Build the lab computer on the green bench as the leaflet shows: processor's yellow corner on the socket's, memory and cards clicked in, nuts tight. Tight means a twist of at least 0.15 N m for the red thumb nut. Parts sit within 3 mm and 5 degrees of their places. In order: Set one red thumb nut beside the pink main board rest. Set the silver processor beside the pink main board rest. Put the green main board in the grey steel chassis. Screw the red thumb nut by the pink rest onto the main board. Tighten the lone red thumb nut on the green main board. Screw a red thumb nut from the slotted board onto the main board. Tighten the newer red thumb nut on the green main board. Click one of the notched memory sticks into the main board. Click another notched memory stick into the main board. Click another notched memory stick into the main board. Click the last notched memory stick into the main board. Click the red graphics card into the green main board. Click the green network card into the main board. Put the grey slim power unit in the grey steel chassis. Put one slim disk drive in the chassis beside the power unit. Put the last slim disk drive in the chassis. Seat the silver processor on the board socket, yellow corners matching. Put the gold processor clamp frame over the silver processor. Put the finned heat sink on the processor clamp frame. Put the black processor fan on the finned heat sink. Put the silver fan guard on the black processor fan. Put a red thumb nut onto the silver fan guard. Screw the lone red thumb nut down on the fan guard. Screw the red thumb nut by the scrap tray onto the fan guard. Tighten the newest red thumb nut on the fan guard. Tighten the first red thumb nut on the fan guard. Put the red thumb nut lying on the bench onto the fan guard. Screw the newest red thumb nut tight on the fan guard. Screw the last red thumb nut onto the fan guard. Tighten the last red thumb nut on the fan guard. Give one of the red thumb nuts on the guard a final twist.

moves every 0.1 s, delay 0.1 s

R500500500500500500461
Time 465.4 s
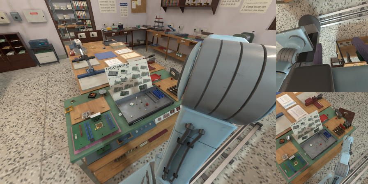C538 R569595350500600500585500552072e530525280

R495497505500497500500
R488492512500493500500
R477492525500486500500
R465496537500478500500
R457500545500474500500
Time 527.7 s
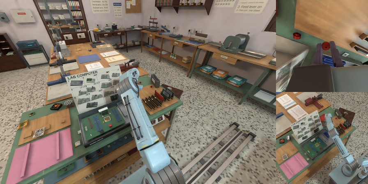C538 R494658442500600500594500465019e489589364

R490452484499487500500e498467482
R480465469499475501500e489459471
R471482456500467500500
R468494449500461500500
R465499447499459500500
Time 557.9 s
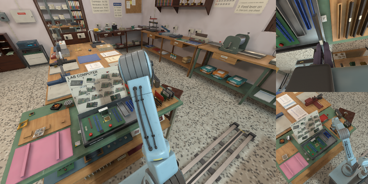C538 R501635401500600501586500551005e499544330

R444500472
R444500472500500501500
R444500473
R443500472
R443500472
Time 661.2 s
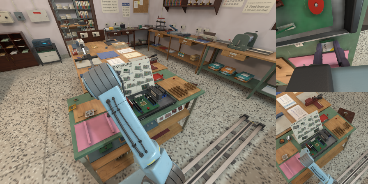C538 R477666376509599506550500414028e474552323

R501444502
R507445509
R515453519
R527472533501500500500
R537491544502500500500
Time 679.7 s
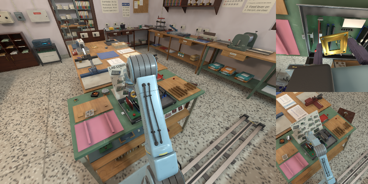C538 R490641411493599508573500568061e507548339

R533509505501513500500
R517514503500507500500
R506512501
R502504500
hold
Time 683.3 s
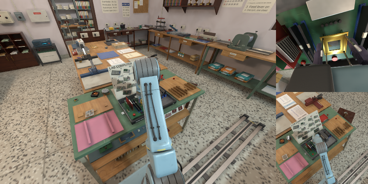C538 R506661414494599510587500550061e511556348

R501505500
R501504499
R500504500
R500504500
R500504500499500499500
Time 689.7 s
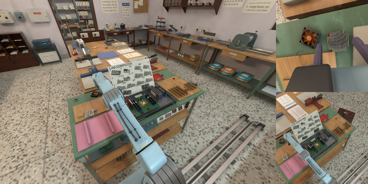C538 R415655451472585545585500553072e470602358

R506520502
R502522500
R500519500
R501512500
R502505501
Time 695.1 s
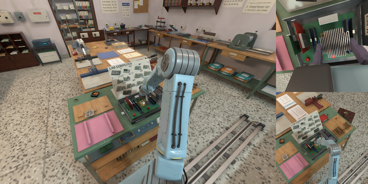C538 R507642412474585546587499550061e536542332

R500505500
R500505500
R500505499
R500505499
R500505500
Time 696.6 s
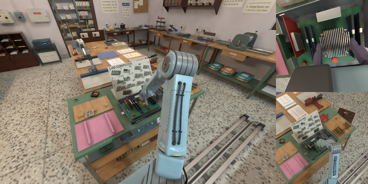C538 R507651412474585546587499550061e539547338

R500504499
R499505500
R500505500
R500505500
R500505500
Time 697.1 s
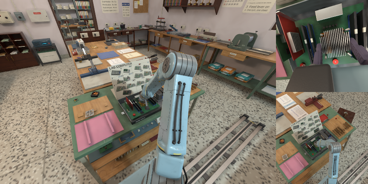C538 R507654412474585546587499550061e540548340

R500505500
R500504499
R500504499
R500505500
R500505500
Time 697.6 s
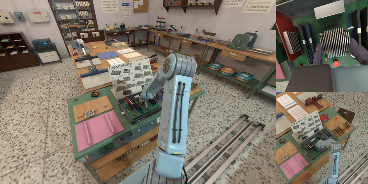C538 R507657412474585546587499550061e540550342

R501505500
R501505500
R500505500
R500504499
R500504499
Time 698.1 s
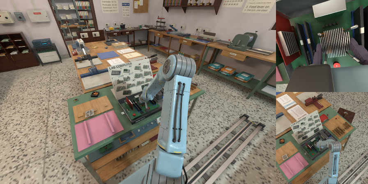C538 R507660413474584547587499550061e541552344

R500500500500500500500
hold
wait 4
R500500500499500500510
R500500499499500500507
hold
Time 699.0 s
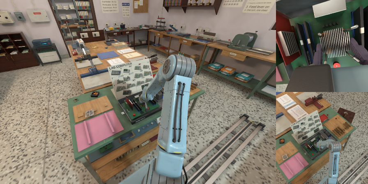C538 R507659412474585546587499550062e541552343

R500500500
R500499500
R499494500
R499487500
R499477500
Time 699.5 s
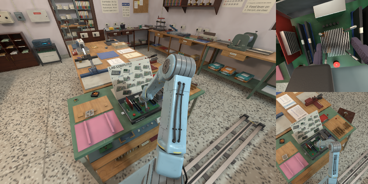C538 R507658412474585546587499550068e541551343

R500469500
R500471500
R500477500
R500488500
R500496500
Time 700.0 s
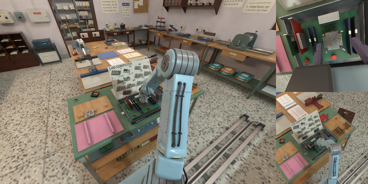C538 R507644412474585546587499550068e537543334

hold
hold
R492491502502496497503
R482484505505490493500
R466488508508481486500
R454496511511474480500e459502504
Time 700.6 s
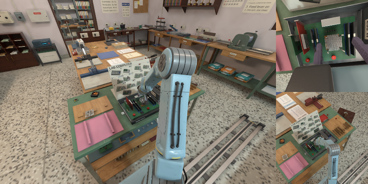C538 R503640413475585547582493556071e533542332

R448500512512471477500e456505506
R449499512512470477500e453507504
R449499512511472477500e452509502
R449500513511472475500
R448499514511471474500
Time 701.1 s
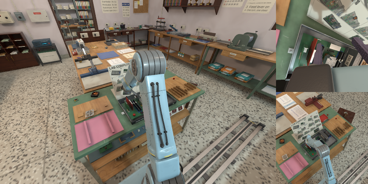C538 R476639419483583554533453582071e509545334

R443500517511468471500
R442500520510467469500
R440500523509467467500
R440499525509467466500e461536513
R444499525508469468500
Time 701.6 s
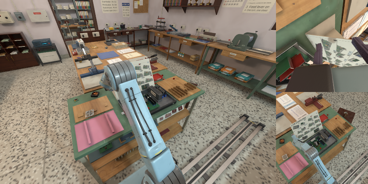C538 R446639430494578562454443568071e485557338

R451500524506473471500
R458500524505476474500
R466502520504481479500
R475503515503486484500
R477504513502488486500
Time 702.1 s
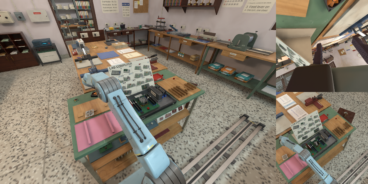C538 R421639442502572569407476528071e470579347

R477505513502488486500
R481512511502489488500
R487529507502493492500
R493539504501497495500
R497534502500498498500
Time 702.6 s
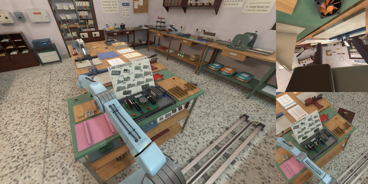C538 R410646449505569572400498508071e462601351

R500522501
R501510500
hold
R500499500
hold
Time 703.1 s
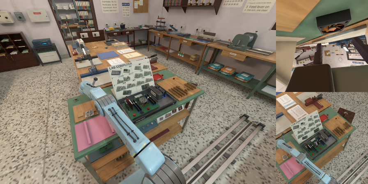C538 R410657449505569572400500506071e460607352

hold
R501506498497500500500
R501512496495500500500
R501518495494500500500
R500521494493500501500
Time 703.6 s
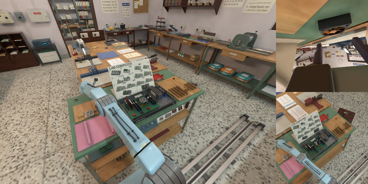C538 R410659448505572569400500506071e461608352

R500520496495500501500
R500516499
R499510500
R498504500
R498500500
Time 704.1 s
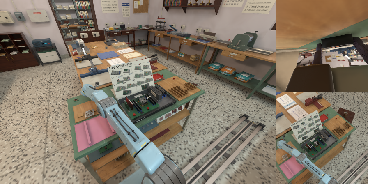C538 R410668447504577564400500506071e461614354

R498500500
hold
hold
hold
R500500500500500499460
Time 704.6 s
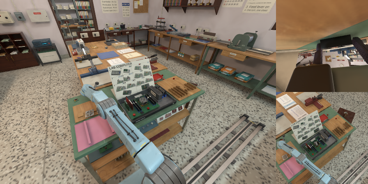C538 R409668447504576564400500506071e460615354

R500500500500500499460
R500500500500500500460
R500500500500500501460
R500500500500500500490
R500500500500500500490
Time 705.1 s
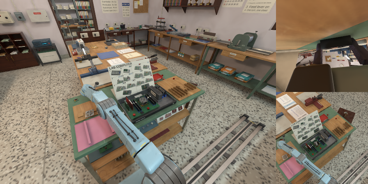C538 R409668447504577564400500506061e460616354

R500500500500500500490
hold
hold
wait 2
R500486500
R500470500
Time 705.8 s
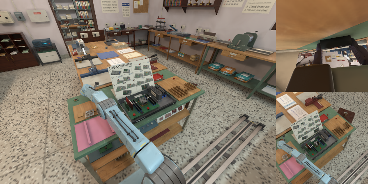C538 R409668447504577564400500506061e460616354

R500451500
R501443499499502501500
R510450491496508504500
R520464482493514508500
R529475476490520511500
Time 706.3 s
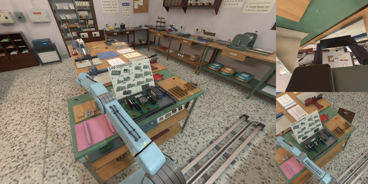C538 R412643444506579561401496514061e462603352

R536490470487527512500
R541500465485532512500
R547502461484538512500
R552502460483542510500
R556502464484545507500
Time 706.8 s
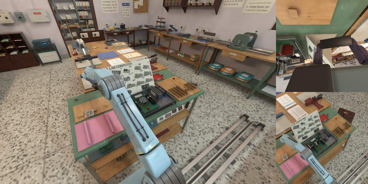C538 R433639425513593533428486568061e474575347

R556501471485546503500
R558501478485547499500
R560501485486546495500
R562500492488546491500e519505515
R563500498489545488500
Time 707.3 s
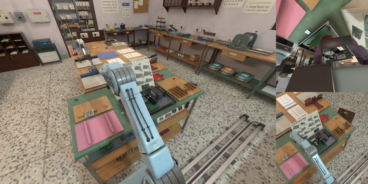C538 R465639412523597490506508599061e487565347

R566500503489544483500
R564499505490542480500
R558501506492537479500
R551503505493531480500
R535510504495521485500
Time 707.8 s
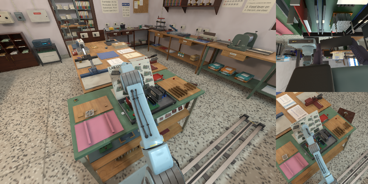C538 R498639414531582452577508563061e495575359

R519515503497511491500
R508512501
hold
hold
hold
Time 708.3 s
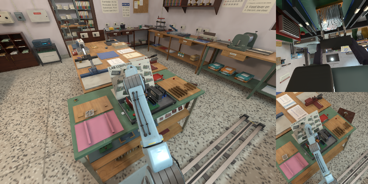C538 R506643414532577444586501550061e498584364

R500500500500500499500
R500502500497500498500
R500504499493500497500
R500505499494500497500
R500505500
R500505500
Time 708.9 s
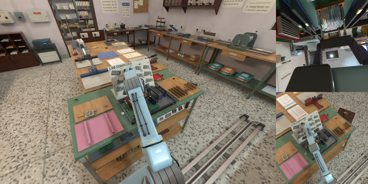C538 R506645414534572439586501550061e497589366

R500506500
R500505500
R500505500
R500506500
R500506500
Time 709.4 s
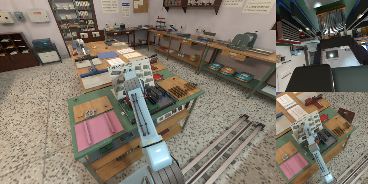C538 R506648414535572439586501550061e497590367

R501505500
R501505500
R500505500
R499505500
R500505500
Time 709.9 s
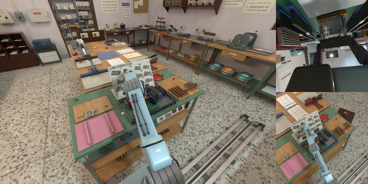C538 R506651414535572439586501550061e497592367

R500506500
R500506500
R500505500
R500505500
R500505500
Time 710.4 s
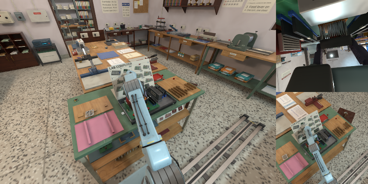C538 R506654414535572439586501550061e497593368

R500504500
R500500500
hold
hold
hold
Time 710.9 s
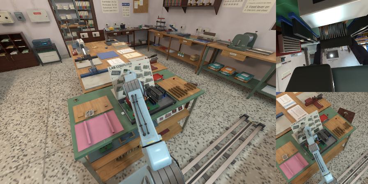C538 R506654414535572439586501550061e497593368

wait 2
R500500500500500500510
R500501500500500500508
hold
R500500500
hold
R500495500
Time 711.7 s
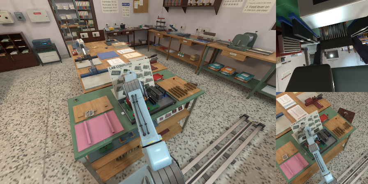C538 R506655414535572439586501550069e497593368

R499487499
R499480499
R500476500
R500481500
R500491500
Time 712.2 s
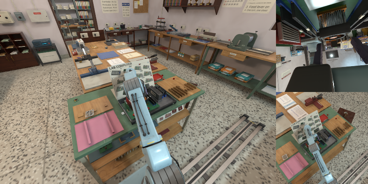C538 R506647414535572439586501550069e497590367

hold
hold
R499499499500499501503
R493491498500498502500
R484483495501495505500
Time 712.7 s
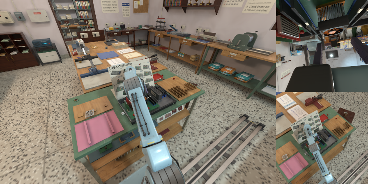C538 R505644414535572440586501551070e497588366

R467488488503489510500
R451497482504484515500
R443502480505481517500
R441502480506479517500
R442501480506479515500
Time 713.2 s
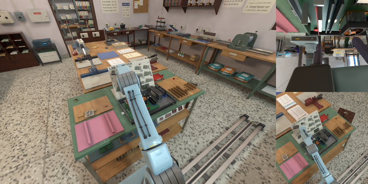C538 R485640407531582452570515570072e490575356

R441501480507479514500
R442501480507478513500
R442500480507477512500
R441501481508477511500
R442501481508477509500
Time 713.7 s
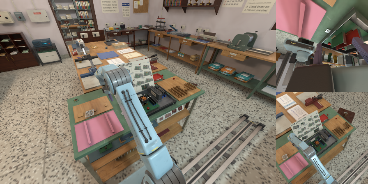C538 R453640396524594475530517594072e481565344

R441500480508476508500
R442501480509476507500
R444504481509476506500
R447510482509478505500
R464525488506485503500
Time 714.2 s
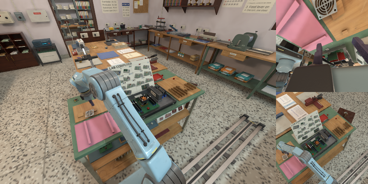C538 R420641385515599500483503599072e470564334

R484537495503493501500
R496536500
R500525500
R501513500
hold
